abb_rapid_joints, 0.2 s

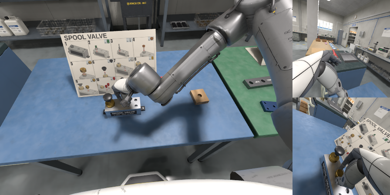R joints 95 37 -114 130 24 -51 102, 475 60 78, -1 1 -100, 72 69 0, 12, tips 15 30 135, 18 68 136, 7 47 75, -11 43 67. L joints -30 81 58 144 -135 98 -57, 412 513 331, 75 6 -66, -7 -98 -18, 104, tips 9 10 133, 25 -112 135, 6 -113 135, -11 -113 131. Torso joints 738. Base. Head -6 54. Camera 126 -6 577, 58 -6 -81, -10 -100 0
T_ROB_R: MoveAbsJ [95.2,36.6,-114.4,129.8,24.0,-50.7,101.5], vmax, fine, tool0;
T_ROB_R: g_MoveTo 11.7;
T_ROB_R: Set_thumb [15.1,29.8,134.5];
T_ROB_R: Set_index [17.8,67.9,135.7];
T_ROB_R: Set_middle [7.0,47.5,75.1];
T_ROB_R: Set_ring [-10.7,43.3,66.6];
T_ROB_L: MoveAbsJ [-29.5,80.7,58.3,143.9,-135.1,98.1,-57.0], vmax, fine, tool0;
T_ROB_L: g_MoveTo 103.7;
T_ROB_L: Set_thumb [8.8,9.9,133.1];
T_ROB_L: Set_index [24.9,-112.5,134.8];
T_ROB_L: Set_middle [6.5,-112.5,135.3];
T_ROB_L: Set_ring [-11.4,-113.3,131.3];
Set_torso [738.5];
Set_base [0.0,0.0,0.0];
Set_head [-5.7,54.0];

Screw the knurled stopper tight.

T_ROB_R: MoveAbsJ [94.2,30.3,-110.2,131.5,33.2,-72.8,121.0], vmax, fine, tool0;
T_ROB_R: g_MoveTo 0.0;
T_ROB_R: Set_thumb [17.0,47.1,130.1];
T_ROB_R: Set_index [19.4,52.6,130.7];
T_ROB_R: Set_middle [7.0,47.5,72.1];
T_ROB_R: Set_ring [-10.7,43.8,63.7];
T_ROB_L: MoveAbsJ [-29.6,80.7,58.2,143.9,-135.2,98.0,-57.0], vmax, fine, tool0;
Set_head [-5.6,53.9];
